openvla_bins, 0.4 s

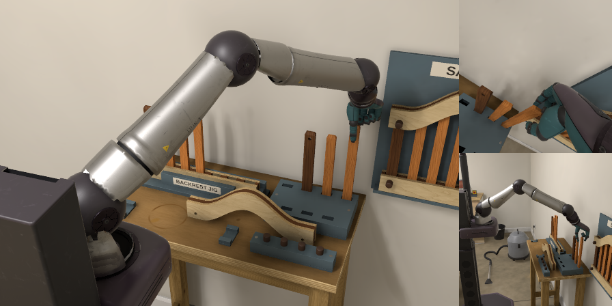R 318 -53 1388, 2 84 54, 38 -51 77, 20, tips 15 22 124, 15 71 126, 6 43 74, -10 40 66, -21 39 59. Base. Camera 1761, -2 -84 -54

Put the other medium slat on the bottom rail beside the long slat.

127 127 128 128 128 128 52 128 128 128 128 128 128 128 128 128 128 128 128 128 128 128 128 128 128
